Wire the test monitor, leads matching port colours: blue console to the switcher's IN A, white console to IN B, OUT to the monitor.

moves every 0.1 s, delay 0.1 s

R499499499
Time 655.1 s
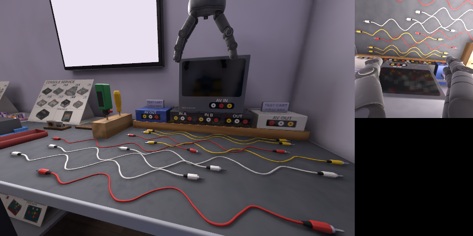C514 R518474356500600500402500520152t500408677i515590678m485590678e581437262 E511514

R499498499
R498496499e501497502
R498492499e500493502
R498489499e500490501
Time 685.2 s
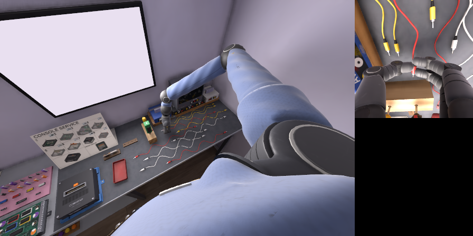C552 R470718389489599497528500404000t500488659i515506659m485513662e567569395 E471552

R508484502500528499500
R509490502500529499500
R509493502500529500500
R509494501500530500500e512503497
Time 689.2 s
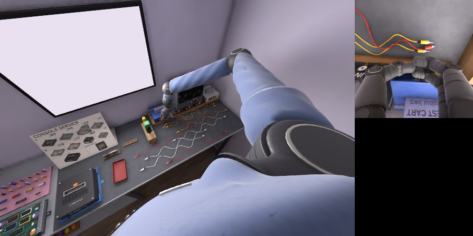C552 R474713414491599515412500452000t500491657i515508659m485506659e575573393 E471552

Rt500510494i500490495m500491496
R499497500t500514491i500487493m500488493
R500493499t500507494i500493495m500493495
R502487497t500495500i500505500m500505500
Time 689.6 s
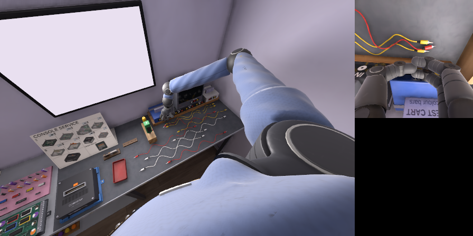C552 R473713414491598515412500452000t500495655i515504658m485504658e575573393 E471552

R506480489500498500500t500484503i500515502m500514502
R512476478500493499500t500483504i500516503m500516503
R520480467500486499500t500488503m500511502e525487495
R526487459499479499500i500505501e531489492
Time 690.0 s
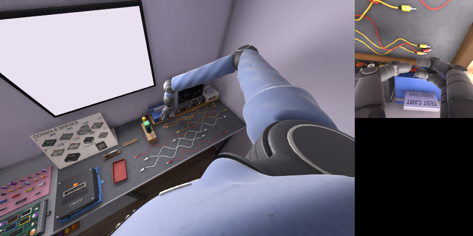C552 R477705408491598515416500446014t500480658i515517660m485517660e580569392 E471552

R525495464499474499500e529494491
R522503475499471498500t500501500e523496493
R517508485499469498500e517497495
R514509492499469498500i500499500
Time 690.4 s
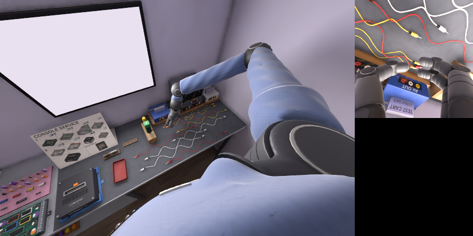C552 R487705395488599510444502417019t500478658i515520660m485519660e592565389 E471552

R513510494499468499500
R513510494499468499500t500501501m500499500
R514510494500469499500e505497498
R514510494500469498500t500501500
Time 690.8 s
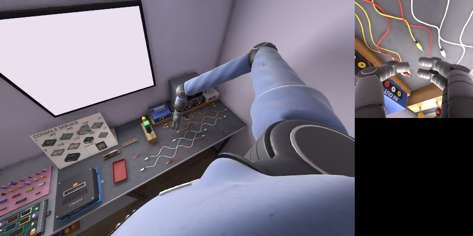C552 R493709393487599503489502401017t500479659i515519660m485519660e596564387 E471552

R512510495500469498500
R512513494499470499500
R510516495499474499500e500510499
R507520496500478499500e500518498
